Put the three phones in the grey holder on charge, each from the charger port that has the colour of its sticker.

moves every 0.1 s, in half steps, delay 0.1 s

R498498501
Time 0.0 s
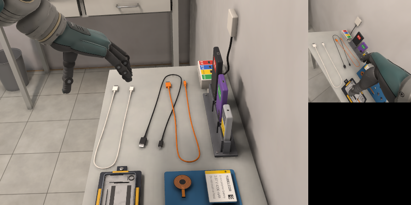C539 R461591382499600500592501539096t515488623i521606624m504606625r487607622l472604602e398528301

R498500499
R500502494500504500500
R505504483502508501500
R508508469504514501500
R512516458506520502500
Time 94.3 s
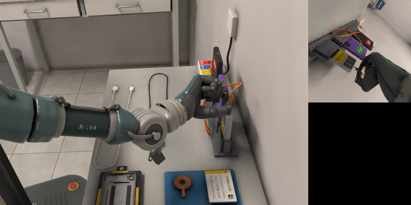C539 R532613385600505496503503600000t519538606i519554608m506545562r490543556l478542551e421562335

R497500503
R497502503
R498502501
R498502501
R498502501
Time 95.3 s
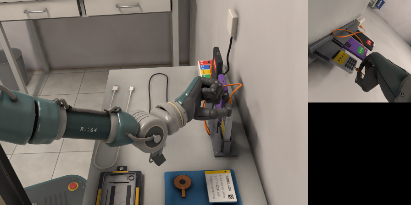C539 R533614385600505497503501600000t518538606i519555608m506545562r490543556l478542551e421563336

hold
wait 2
R496506501489500501500
R497508503483500502500
R497510503487500501500
R496512501
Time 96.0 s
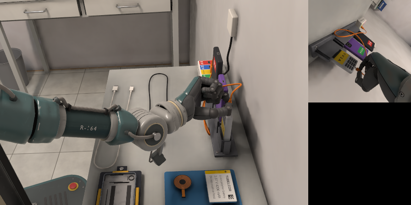C539 R533614386600505496503507600000t518538606i519555608m506545562r490543556l478542551e421563336

R496512499498500501500
hold
hold
R497512497
R497514497
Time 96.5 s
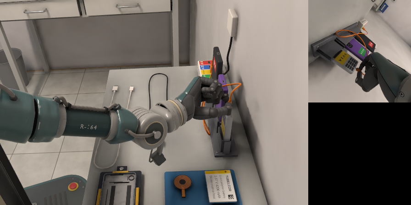C539 R533615386600505497503508600000t517538606i519555608m506545562r490543556l478542551e421563336

R496516499
R496516499
R496516499
hold
hold
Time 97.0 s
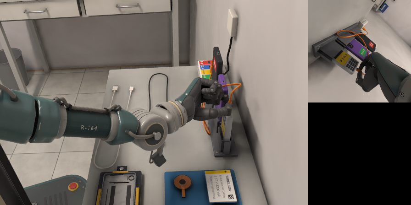C539 R533616386600505497503508600000t516538606i519555608m506545562r490543556l478542551e421564336

Rt504515493i505480483
hold
hold
hold
R498498501500500500500t503513494i504483486
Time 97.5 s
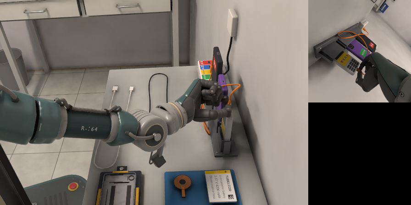C539 R533617386600505497503508600000t516538606i519555608m506545562r490543556l478542551e421564337

R498492501t501506498i502492495
R498492501501500498500t499500500i500500501
Rt499499500i499501500
Rt499498499i499501499
R497492503t500498500i500502499
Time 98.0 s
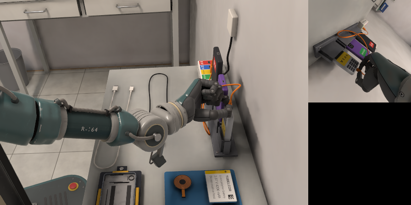C539 R533616385600505496503508600000t517536606i518557609m506545562r490543556l478542551e421564336

R495492503502500499500t500497500i500502499
R494492500505500497500
R494490500508500494500t500499500i500502500m500500501r500499501l500500501
R494486500508500494500m500499505r500498504l500498504
R493488502507500496500t501501500m500498507r500499504l500499503
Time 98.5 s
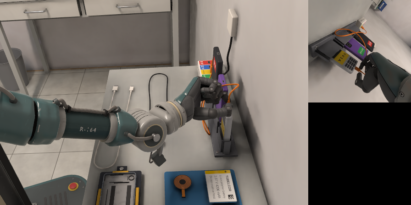C539 R532614385600502497503503600004t516533606i518559608m506545563r490543556l478542551e420564336

R493490502505500495500t501500500m500498507r500497504l501497504
Rm500500506r500499505l501498503
R498498501m500500504r500499505l501498503
Rm500500503l501500502
Rm500500502r500500502l501500502
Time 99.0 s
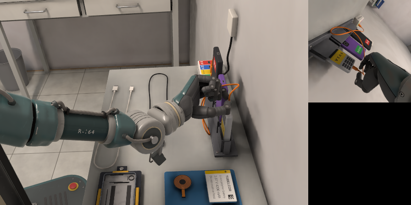C539 R532612385600500497503500600003t517534606i519560608m506543573r490540564l479538557e420564336

Rt500502501i500497500r500500502l500501503
R498502501t500505501i500495500
R498506501t500504500i500495500
Rt500503500i500495500
R498500501t500502500i500499500
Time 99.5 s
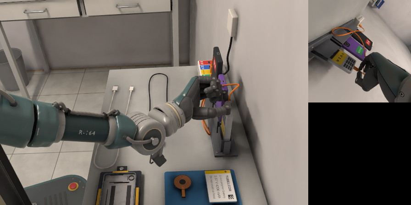C539 R532613385600500497503500600000t517538607i519556609m506543574r490540566l478539560e420565336

Rt500497499i500499499
Rt501502497i501495496m500500499r500500499l500500499
Rt501507495i502490494m500500497r500500497l501500497
Rt501509495i502490494
Rt501509495m500500497r500500497
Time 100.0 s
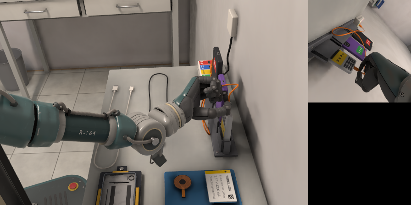C539 R532613385600500497503500600000t518537606i519553607m506543571r490540564l479539558e420565337

Rt501511494i502489494m500500497r500500497l501500497
Rm500500497
Rt501510495m500500497r500500497
Rt502514492i503486491m500500497r500500497l500500498
R496502501t502517489i503483488m500500497l500500498
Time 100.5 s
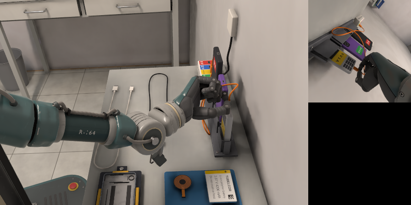C539 R532613386600500497503500600000t518539605i520552607m507543567r490540560l479539554e420565337

R496504501t503518488i504482487m500500497r500501497l500500498
R496506501l500501498
R496508501502500501500m500501498
R496512501506500502500t503519488r499501499
R496516499508500500500l500501499
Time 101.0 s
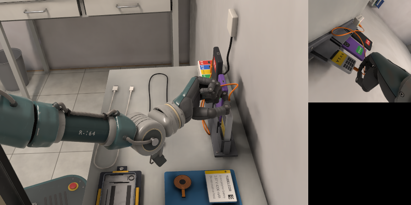C539 R532613386600500497503498600000t517539606i519552608m507544563r490541557l479540552e420566337

R496520499508500500500
R496524499506500502500i504481486m500501499r500502499l500501499
R496528499505500504500
R496532499503500503500
hold
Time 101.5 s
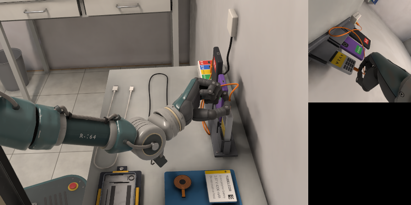C539 R532613385600498497503491600000t516540606i519553609m507545562r490543556l478542551e421568338

hold
hold
R496516501499500502500
R496502501500500500500t503511492i503488490m500500502r500499502l500499501
R496498501t501499498i500502497m500498507r500499504l501498505
R491498502t501491500i499511499m500498511r500498508l501497506
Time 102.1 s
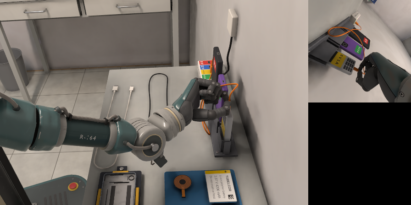C539 R532613385600498497503490599000t517540605i519553608m507545565r490542558l478540552e420567338

R481498503t501489501i499512500r500499505l501499507
R470494504500500500500t501489502i498511501e492482490
R462488504499496504500t500495501i499504501m500500502r500500502
R455488504497490512500t500499500i499500500
R453490504494478523500t500501500i500498500r500500502l500500501
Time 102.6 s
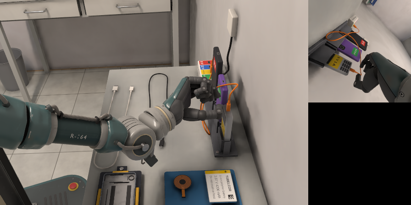C539 R524612386600502500500491600011t518528607i517565608m507543574r490541564l479539559e418560334

R453492504491468533500r500500502
R455496504489464539500t500501500
R457500505487462538500r500499501
R461502506484462535500
R464506504482460535500
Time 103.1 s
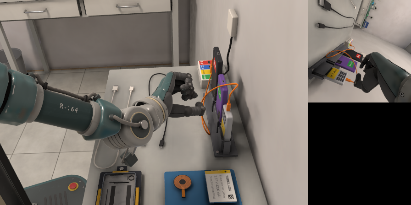C539 R513613388589535529470497595009t518530606i518564608m507543574r490540566l479539560e421540330

R465510505480460534500
R467516506476460533500
R469520506475460530500
R471520507474460528500
R473524507472460527500
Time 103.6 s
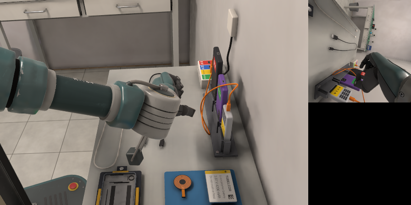C539 R504618389561564547437503578009t518530606i518564608m507543574r490540566l479539560e424543332

R477528508470462527500
R479530509466462526500
R479532509464464525500
R481534509463466523500
R482536512461466522500
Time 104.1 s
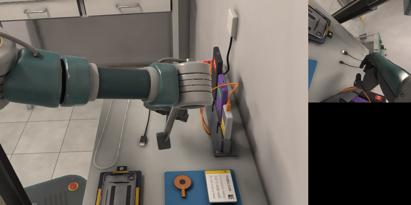C539 R497628391527588538414505551009t518530606i518564608m507543574r490540566l479539560e436554340

R484538512459468522500
R487540511459472522500
R489540511459474520500
R489540509462478519500
R492538508474486512500
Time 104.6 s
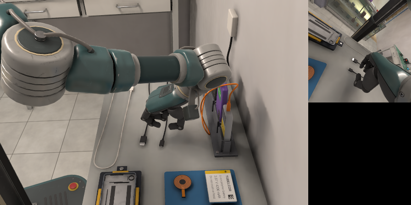C539 R494639392503600507403501526009t518530606i518564608m507543574r490540566l479539560e449562355

R492536506486494506500
R493522502493498502500
hold
hold
hold
R498502501
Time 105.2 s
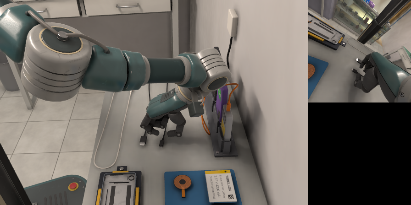C539 R493644392500600500403500523009t518530606i518564608m507543574r490540566l479539560e451565359

R496506501
R495508503501502498500
R495508503
R494508500500502500500
R496508501500502500500
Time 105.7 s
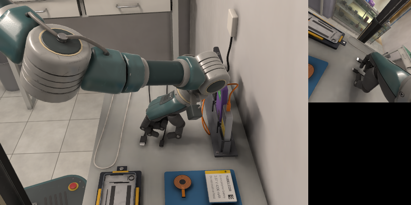C539 R492646392500600500403500524009t518530606i518564608m507543574r490540566l479539560e451566359

R497508503
R497508503
R498508501
R498510501
R496510501
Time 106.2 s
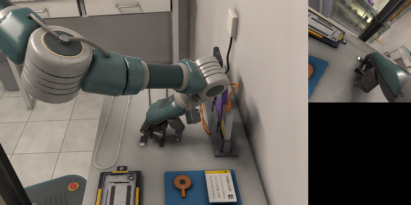C539 R492649393500600500403500524009t518530606i518564608m507543574r490540566l479539560e451567360

R496508501
R498506501
R498506501
R498504501
R498504501
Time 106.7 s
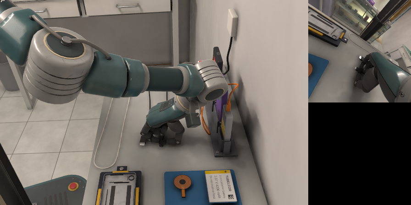C539 R492651393500600500403500524009t518530606i518564608m507543574r490540566l479539560e451568361

R498504501
R498498501
hold
Ri500501501
hold
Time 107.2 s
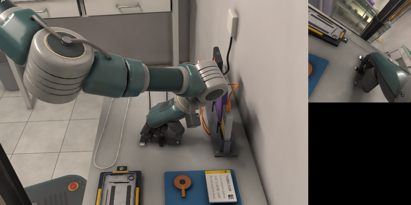C539 R492651393500600500403500524009t518530606i518564608m507543574r490540566l479539560e451568361

hold
hold
R496502499500502500500t500502500i500499500
R494506498t500505500i500495500
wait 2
Ri500496501
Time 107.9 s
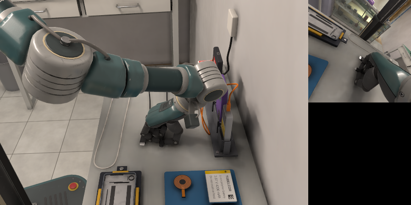C539 R492651393500600500403500525002t518534606i518560607m507543574r490540566l479539560e451568361

Rt500501500i500496501
Rt500502500i500498501
Rt501502498i501497499m500500499r500500499l500500499
Rt501508495i501493496m500500497r500500497l500500497
Rt501512493i502489493l501500497
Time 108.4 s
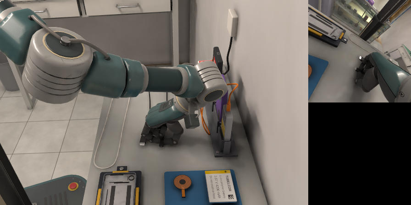C539 R492651393500600500403500525000t518535606i519558607m507543573r490540565l478539559e451568361

R498504499t501511494m500500497r500500497
R498500501t502515492i503486492m500500497r500500497l501501498
R493480504503502497500t502519488i504482489m500500497l501500498
R487458509510502494500t502520488m500500497r500500497l500500498
R489442518523504485500t502521487i504481487m500500497r500500497l500500498
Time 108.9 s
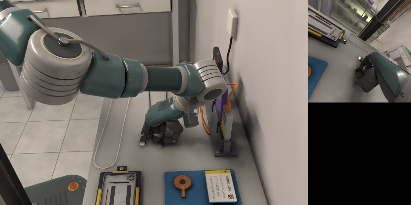C539 R491647393502600503403501526000t518536606i518557607m507543568r490540561l479540555e449566357

R496440528534508476500i504480487m500500497l500500498
R504442532541514472500m500500497r500501498l500501498
R511444534541516470500i504480486m500500497r500501498l500501498
R518448532541518470500
R521450531541520472500t503521486m500501498r499501499l500501499
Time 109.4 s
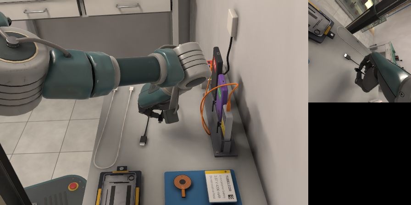C539 R494632402528589535409513540000t518536606i519557608m507543564r491541557l479541552e438557343

R524452527539524471500
R527452524537528471500
R528454520535530472500m500501500r500502499
R531456517533530472500
R534460513533532472500
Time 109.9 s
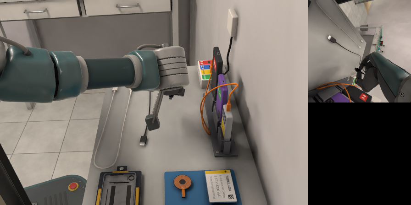C539 R503619409559564549427517566000t518536607i519557608m507545563r490542556l478541551e428551335

R536464512530536473500
R537466508528538474500
R538468504526538474500
R540472499523540475500
R540476499521542475500
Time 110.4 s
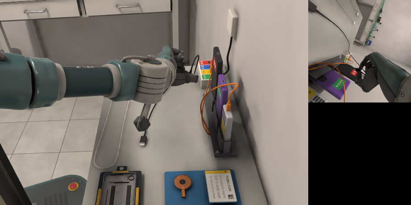C539 R515609409586536536458511590000t518536607i519557608m507545563r490543556l478541551e422552332

R541480495520544474500
R541484488517544476500
R538490483514542479500
R535496485510538480500
R533504493506526487500
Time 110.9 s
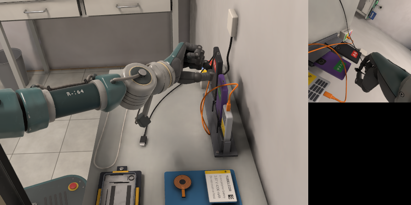C539 R527605405599514503497502600000t518536607i519557608m507545563r490543556l478541551e411576340

R532508498504514493500
R520506501
hold
hold
hold
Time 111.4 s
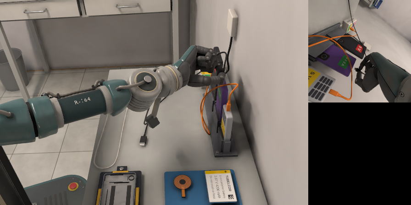C539 R531607404599511497503500600000t518536607i519557608m507545563r490543556l478541551e412582345

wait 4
R498498501
hold
hold
R499502502501500498500
R501504502502500494500
R501504502502500494500
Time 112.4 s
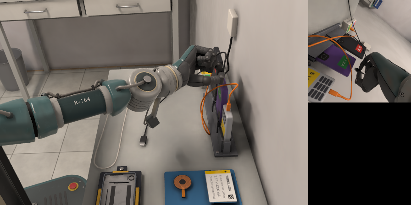C539 R532607404599510497503500600000t518536607i519557608m507545563r490543556l478541551e412584346

R501504502501500496500
R499502502
R499502502501500498500
hold
R498500501
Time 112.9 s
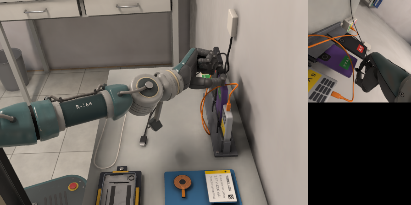C539 R533608404600507497503499600000t518536607i519557608m507545563r490543556l478541551e411586348

R496502501
R496504501
R498506501502500501500
R498506501
R498508501502500501500
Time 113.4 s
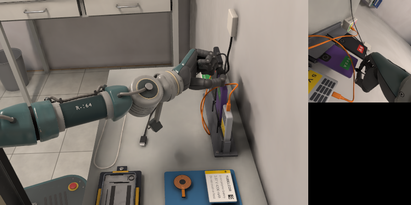C539 R533608404600507497503498600000t517536606i519557608m507545563r490543556l478541551e411587348

Rt504520487i505480484
hold
hold
hold
hold
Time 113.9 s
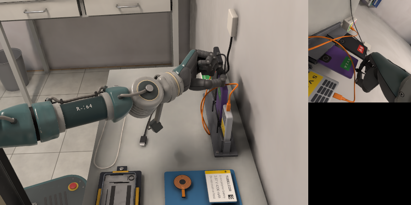C539 R533609404600507497503497600000t516536606i518557608m507545563r490543556l478541551e411587349

R498502501
R498500501498500499500
R497500503
hold
R496500505
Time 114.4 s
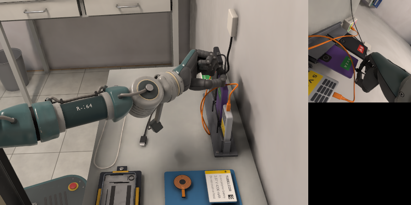C539 R533609404600507497503498600000t517536606i518557608m507545563r490543556l478541551e411587349

hold
R497502503
R495504503502500501500
R496504501
R498506501
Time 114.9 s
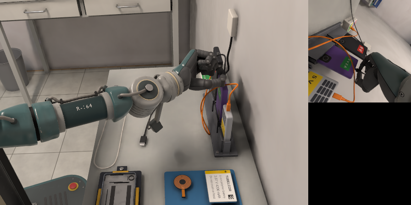C539 R532609405600507497503497600000t517536606i518557608m507545563r490543556l478541551e411587349

hold
hold
hold
hold
R498508499505494504500
R498510499511490505500
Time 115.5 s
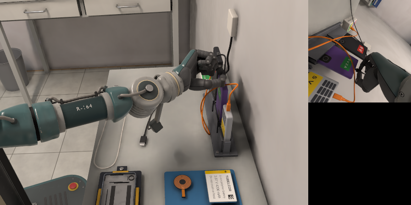C539 R532609405600507498502497600000t517536606i518557608m507545563r490543556l478541551e412587348

R498514499
R498514501
R498512501
Rt505522485i505479485
hold
